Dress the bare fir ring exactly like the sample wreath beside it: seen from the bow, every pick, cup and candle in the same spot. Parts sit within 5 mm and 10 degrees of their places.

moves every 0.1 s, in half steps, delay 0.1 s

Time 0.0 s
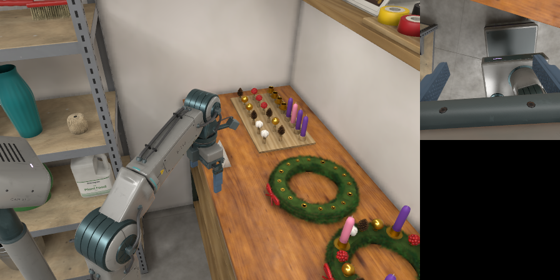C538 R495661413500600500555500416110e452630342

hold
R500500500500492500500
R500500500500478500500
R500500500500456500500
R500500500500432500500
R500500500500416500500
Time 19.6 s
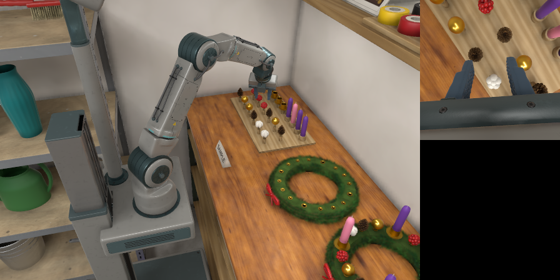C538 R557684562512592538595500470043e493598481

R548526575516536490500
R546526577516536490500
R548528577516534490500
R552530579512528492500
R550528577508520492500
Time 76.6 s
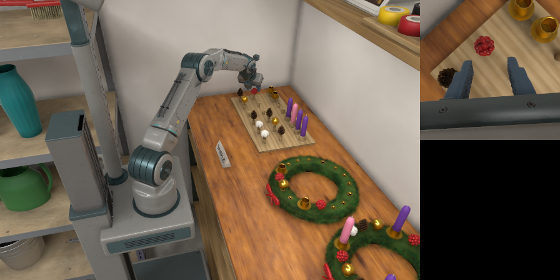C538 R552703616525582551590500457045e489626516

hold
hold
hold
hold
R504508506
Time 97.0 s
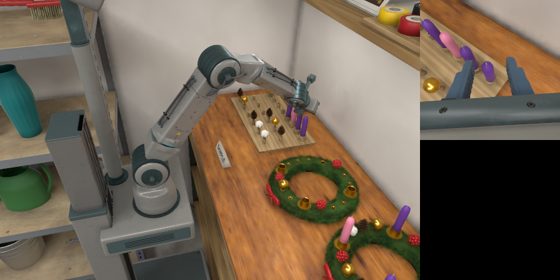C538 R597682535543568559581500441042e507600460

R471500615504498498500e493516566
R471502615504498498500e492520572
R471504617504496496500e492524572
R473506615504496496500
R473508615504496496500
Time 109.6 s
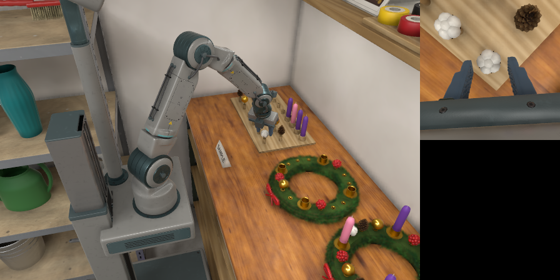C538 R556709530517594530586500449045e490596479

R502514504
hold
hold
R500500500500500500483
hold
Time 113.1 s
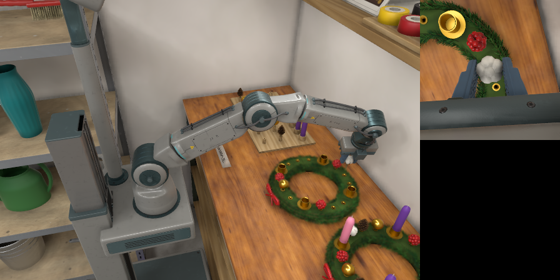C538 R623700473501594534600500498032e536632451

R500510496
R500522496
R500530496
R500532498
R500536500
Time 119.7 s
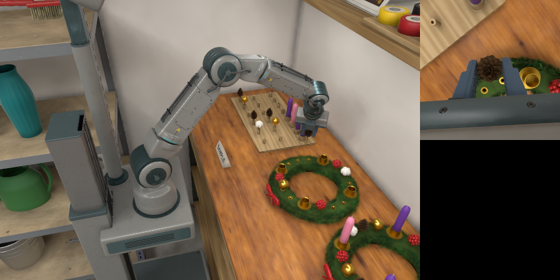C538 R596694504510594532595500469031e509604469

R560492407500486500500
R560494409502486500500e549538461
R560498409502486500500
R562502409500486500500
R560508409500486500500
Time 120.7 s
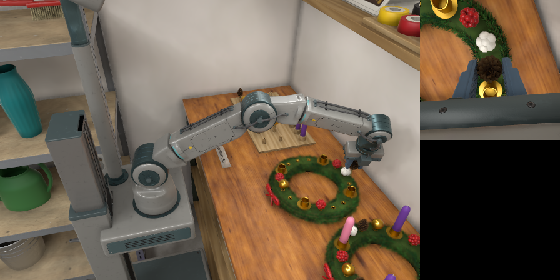C538 R624698462504594534599500490031e534629447

hold
R500500502
R500498500
hold
hold
R500512496
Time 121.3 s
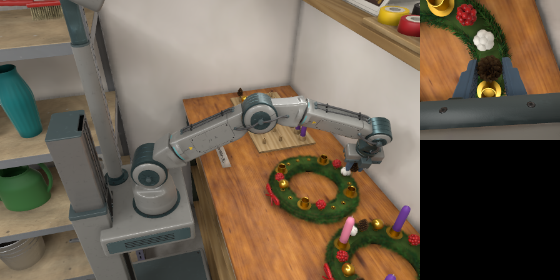C538 R624699462504594534599500489031e535630447

R500522494
R498530494
R498532496
R500538498
R500542500
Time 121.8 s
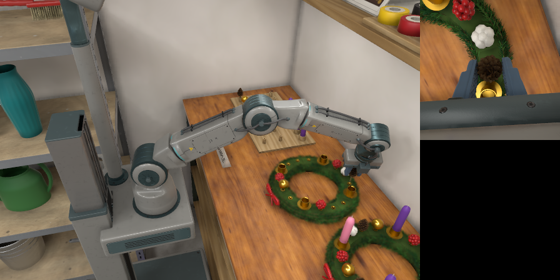C538 R624705461504594534599500489031e536631446

R500538500
R500528500
R500516500
hold
hold
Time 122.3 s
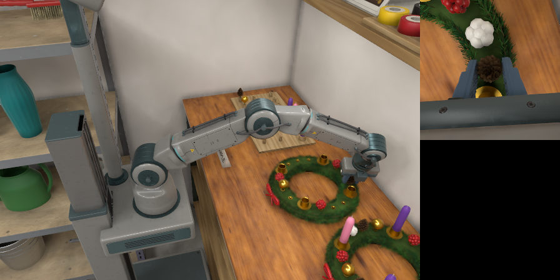C538 R624713461504594534599500489031e537634446

hold
R500502500500500500510
hold
hold
hold
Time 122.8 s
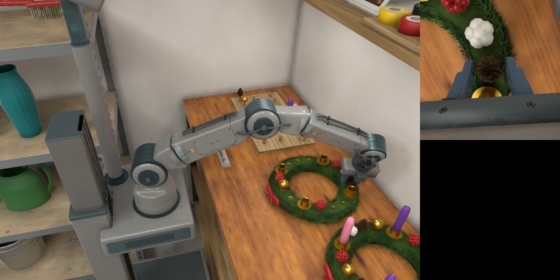C538 R624714461504594534599500489041e537634446

R498498500
R498486496
R498470492
R492450492
R484436502500502500500e478460510
R469436529500508500500
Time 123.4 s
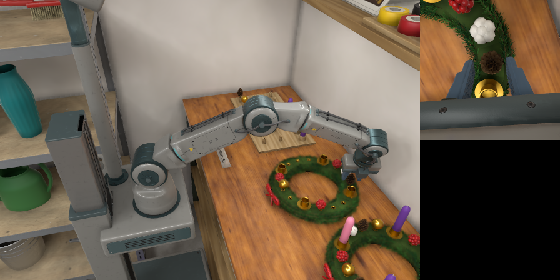C538 R623706459504594534599500489041e536631445

R457448557500512500507
R446464579500518500500
R444478591500522502500
R442490595500524502500
R446496595500522500500
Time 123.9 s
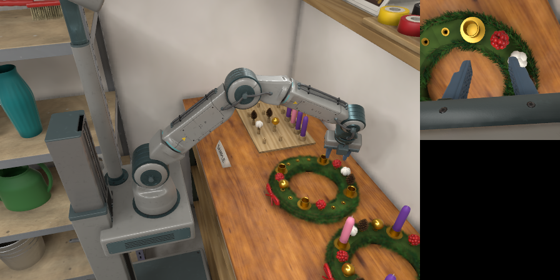C538 R610696477509594534597500475048e523614455

R446502595500522500500
R446506597500524500500e451470557
R446508599498524500500
R446506599498524500500
R446508597500522500500
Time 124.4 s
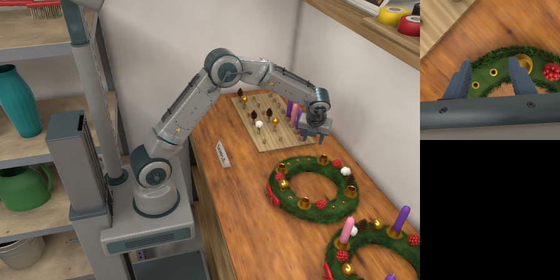C538 R596697503516594530589500455048e510605468

R448508595500522500500
R446510597500524500500
R446508599500524500500
R446508599500522500500
R448508597500522500500
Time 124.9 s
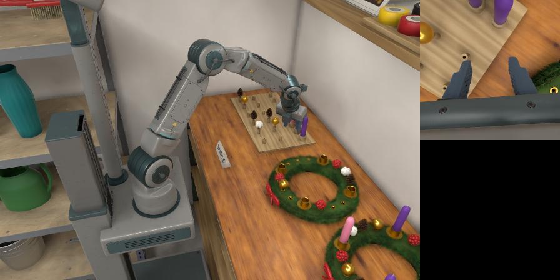C538 R582699528522594526578500437048e498602482

R450508593500518500500e457512561
R452508585500512500500e461514555
R463506565500506500500e473512539
R479504540e486508522
R490500518
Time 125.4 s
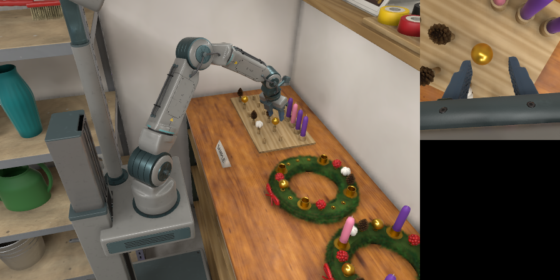C538 R570701549525594523570499428048e488605496

hold
hold
hold
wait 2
R502512502
R504524506
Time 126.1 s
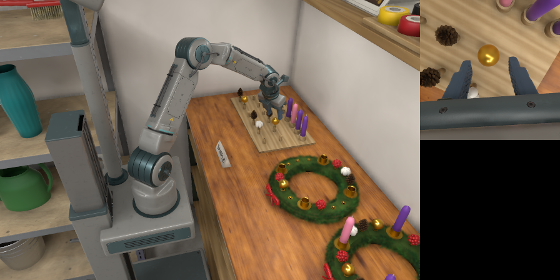C538 R569701550525594524570500428048e488605497

R508536510
R508542512
R508538508
R508528506
R504514504
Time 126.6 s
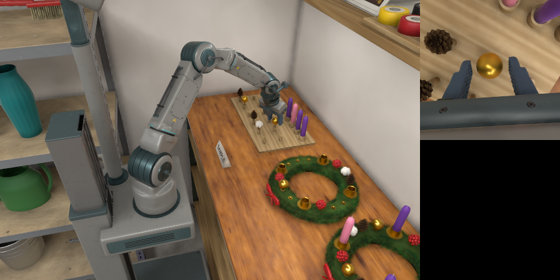C538 R571711553525594523570500428048e491610500

hold
hold
R500500500500500500483
hold
hold
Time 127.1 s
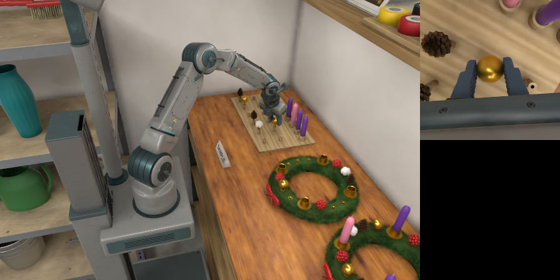C538 R571712553525594524570500428034e492611501

hold
R500498498
R500484498
R500468498
R500450498
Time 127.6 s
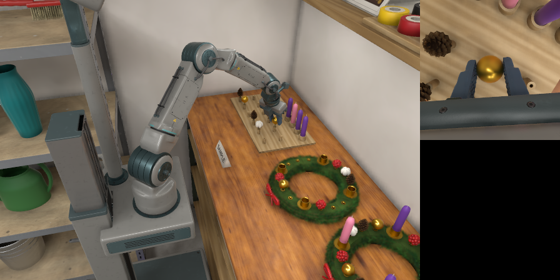C538 R572710553525594524570500428034e492611500

R504438492
R511440466
R521448438
R530464411e507472454
R536476397e513476452
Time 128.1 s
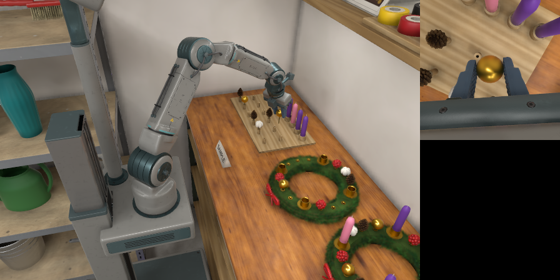C538 R574696544525594524570499428034e490604494

R540488391e519480450
R540494389e523484449
R538500389e525488451
R538502389e525492453
R538504389e527496455
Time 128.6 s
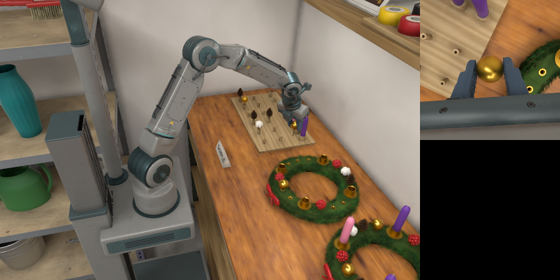C538 R585694516525594524570500428034e494599481

R540506389e529500455
R538506389e531504455
R538508389e533506457
R538508391e535508457
R540508391500502500500e535512457
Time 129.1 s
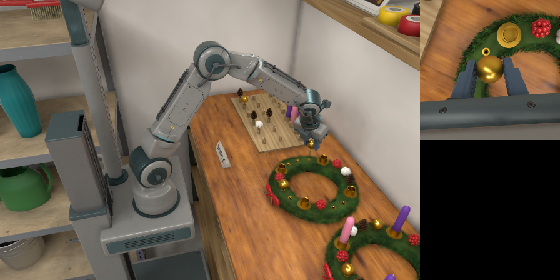C538 R595695487525594524570500428034e502599469

R538508389e537516455
R538506389e537518455
R538506389e539520455
R538508391500500500500e541526453
R538508395e539528453
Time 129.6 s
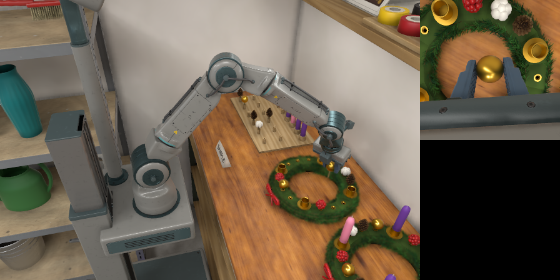C538 R605697458525594524569500428034e512603457

R534506403e535528455
R524504427e527522465
R515504454e518516478
R508500480
hold
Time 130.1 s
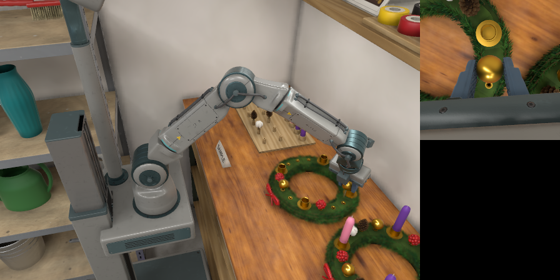C538 R612699439525594524569500428034e519609447

R500500500
hold
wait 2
R500500502
hold
hold
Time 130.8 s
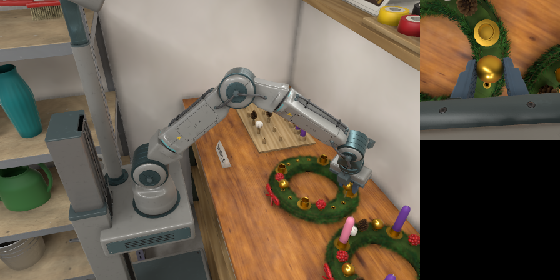C538 R612699439525594524569500428034e520610447

hold
R500512498
R502524496
R502530496
R500532498
R498536500
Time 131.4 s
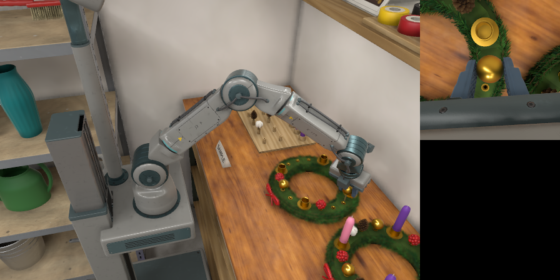C538 R613703439525594524569500428034e521611447

R500542498
R500538498
R500530500
R500516502
R500506500
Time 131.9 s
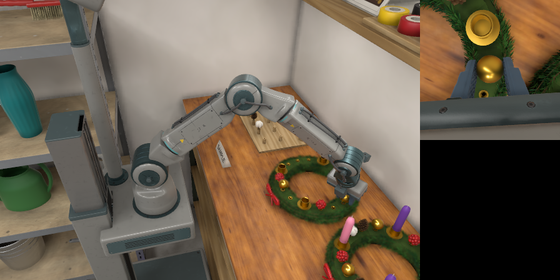C538 R613712438525594524569500428034e524614446

R500502500500500500497
hold
hold
hold
R500502500500500500509
hold
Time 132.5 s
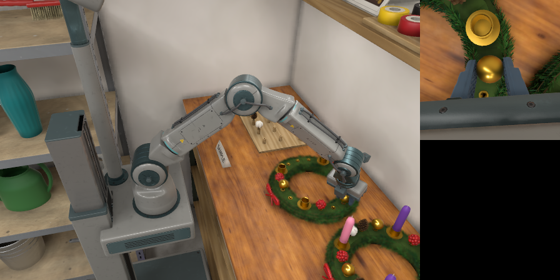C538 R612712438525594524569500428036e524614446

hold
hold
R498492498
R494478494
R486460500
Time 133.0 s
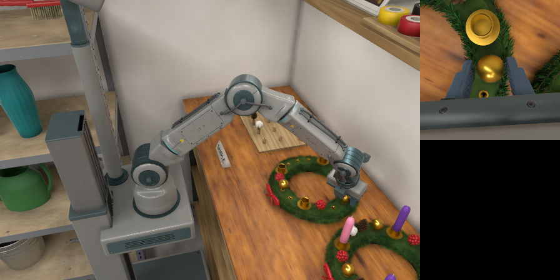C538 R612712438525594524569500428043e524614445

R474442515
R465436541500498500500
R455442567e447452539
R452454589500496502505
R452464601500494502500
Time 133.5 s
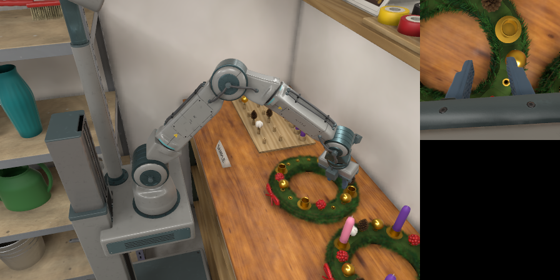C538 R604698448525594524570500428043e514604450

R452472603500494500500
R454478605500494500500
R454482607500494500500
R456484609500494502500
R454486607500494502500
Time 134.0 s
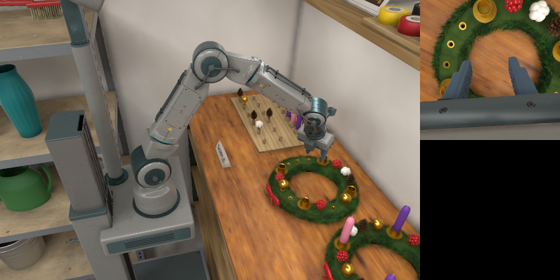C538 R591691475524594525574500432048e501596459

R454488609500494500500
R454492609500494500500e465490539
R454492609500494500500
R456496609500494500500
R456498607502494500500
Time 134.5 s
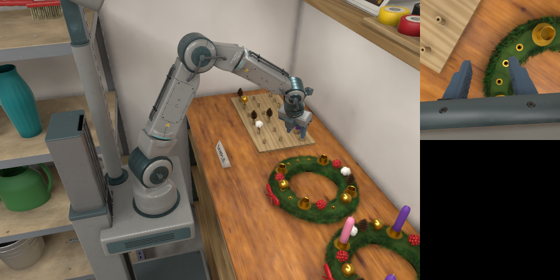C538 R579689504522594526577500436048e492593469

R456502607500494500500
R454504609500494500500
R454506609500494500500
R454508609502494500500
R456510607500494500500e485518550
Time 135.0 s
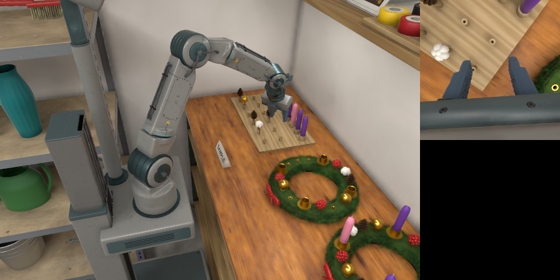C538 R567690532521594527580500440048e487594478

R456514607500494500500e485522556
R454516609500494500500
R454518607
R456520605500494500500
R456520607502494500500
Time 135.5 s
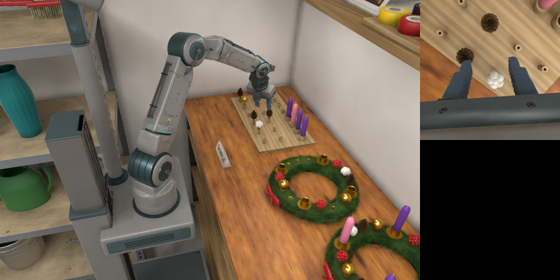C538 R555694560519594528583500444048e483600492

R456520607502494500500
R456522607500494500500
R456522603
R458522599
R466516583502498500500e485546550
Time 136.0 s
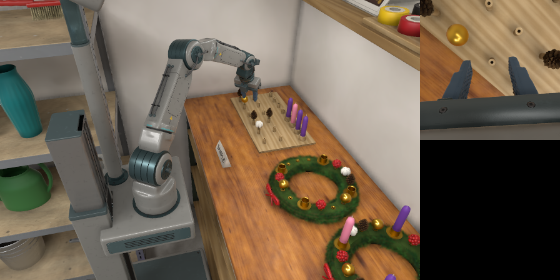C538 R544699587518594529585500448048e481610507

R477512559
R487506532
hold
hold
hold
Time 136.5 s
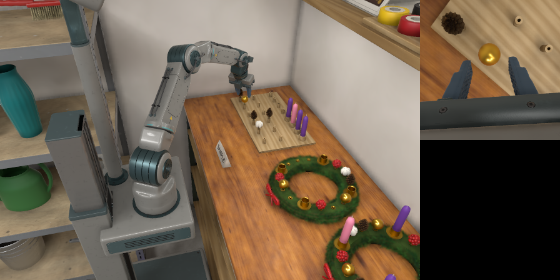C538 R539702598517594529586500449048e478618515

R500500500
hold
R502510504
R504520508
R508536512
R508540514
R508538512
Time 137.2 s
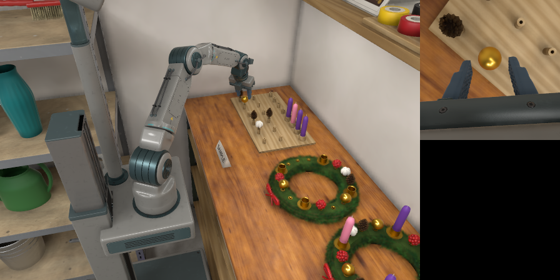C538 R540705600517594529586500449048e480621517

R506528510
R502516504
R500504502
hold
R500500500500500500483
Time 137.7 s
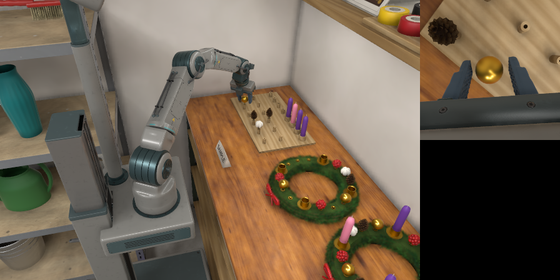C538 R541712602517594529586500449048e481625519

hold
hold
hold
R500498498
R500486498
R500468500
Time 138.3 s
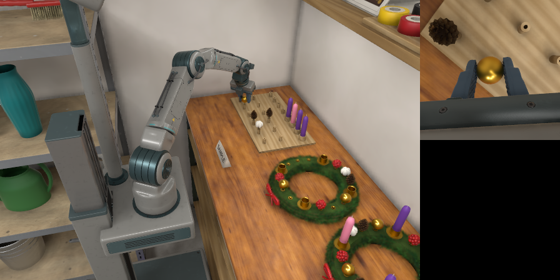C538 R541712602518594529586500449033e481625519

R500448498
R504438492
R515440470500502500500
R529448443500506500500
R542462419500512500500
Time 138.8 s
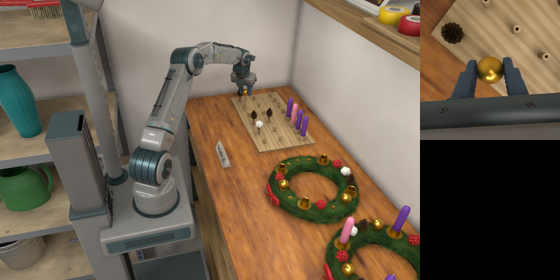C538 R542700600518594529586500448033e481620515

R550476403500516500500
R552488397500520500500
R552494395500522500500e501464462
R552498395500524500500
R554502395498524500500
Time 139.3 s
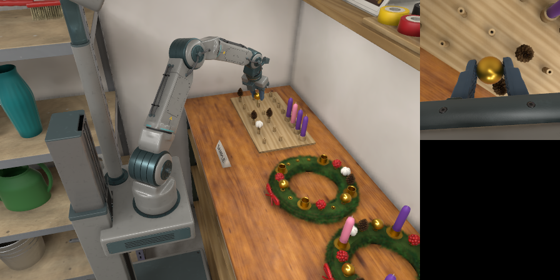C538 R555694575522594527577500436033e482608503

R554504395498522500500
R552506397500522500500
R552506395500522500500
R554506395500524500500
R554508395500524500500
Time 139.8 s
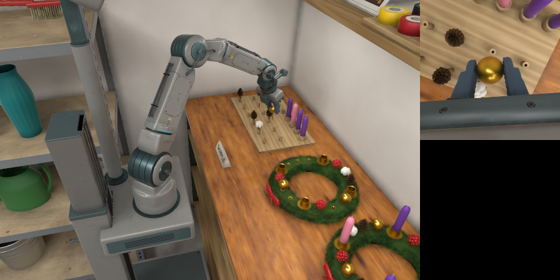C538 R569695548527594522562500422033e485602494

R552508397498522500500
R552506395498522500500e520498480
R552506395500522500500e522500480
R552508397500522500500
R552508397500522500500
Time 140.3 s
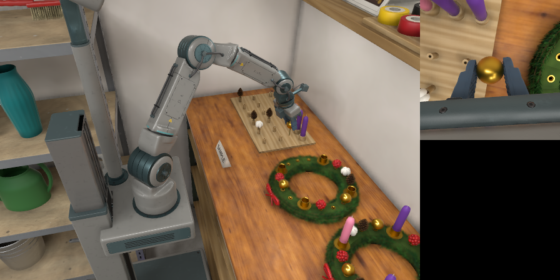C538 R583697521531594516545500411033e491601487

R550508401500518500500
R544506409500512500500
R534504431
R521502458
R510500482
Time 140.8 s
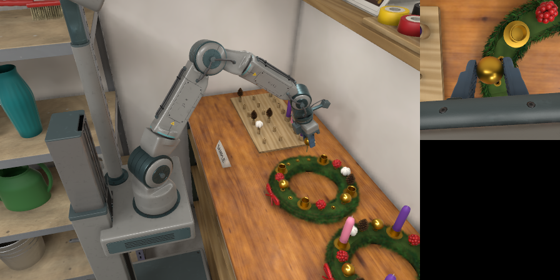C538 R595699497532594512533501405033e499602480

hold
R500500500
hold
R500502500
R502510498
R502522496
